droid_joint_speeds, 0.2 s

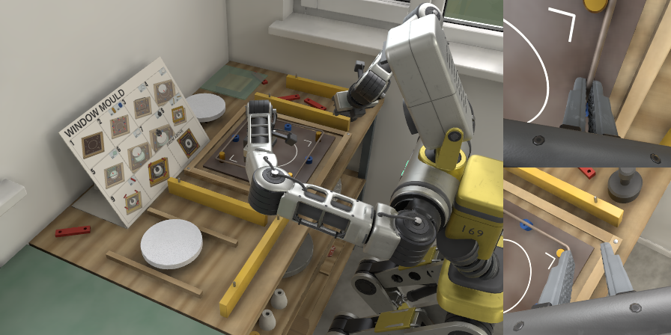R joints 141 41 -113 137 -84 102 132, 346 -229 926, 43 -48 -76, -75 -66 0, 31. L joints 100 13 -95 76 -78 87 -117, 492 9 821, 1 -6 -100, -1 100 -6, 5. Torso joints 218. Base. Camera -17 1005 1773, 37 -67 -64, -89 -46 -2

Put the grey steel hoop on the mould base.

[0.00, 0.00, 0.00, 0.00, 0.00, 0.00, 0.00, 0.72, 0.00, 0.00, 0.00, 0.00, 0.00, 0.00, 0.00, 1.00, 0.000, 0.000, 0.000, 0.00]
